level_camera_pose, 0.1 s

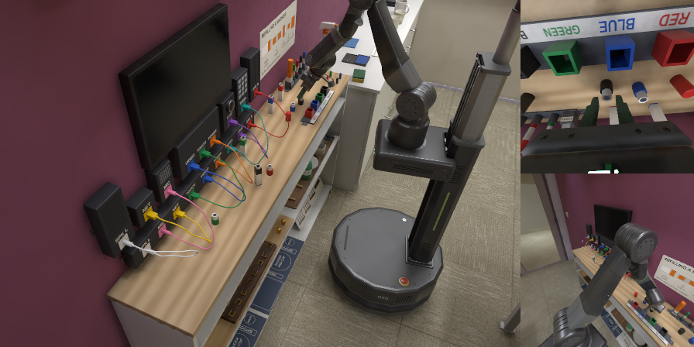R 192 1061 1723, -39 90 18, -42 0 -91, 30. Base. Camera 1113, 0 67 74, 100 0 0
R548765681461590518458500409030 B500500500

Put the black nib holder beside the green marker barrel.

R548766681461590518458500409030
